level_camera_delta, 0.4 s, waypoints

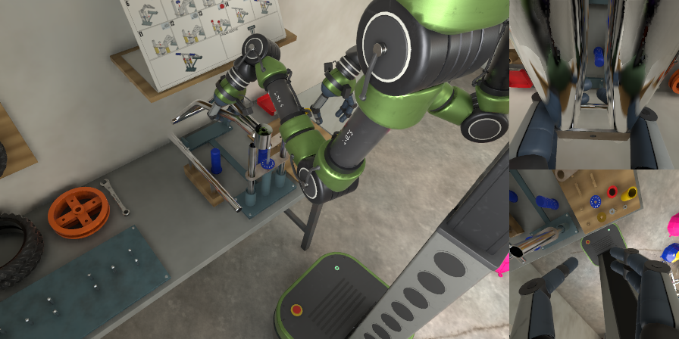R 235 677 760, 1 100 0, 94 -1 33, 47, tips 0 -32 145, 12 31 147, -12 32 147. L -60 711 786, -17 96 20, -81 -2 -59, 8, tips 0 12 141, 12 -12 143, -12 -14 143. Base. Camera 960, 3 77 64, 100 -4 0

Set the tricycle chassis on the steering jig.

R501500500500500500501t500501500i500499500m500500500 L528533543501501497492t500489496i500505499m500510498 B500500500
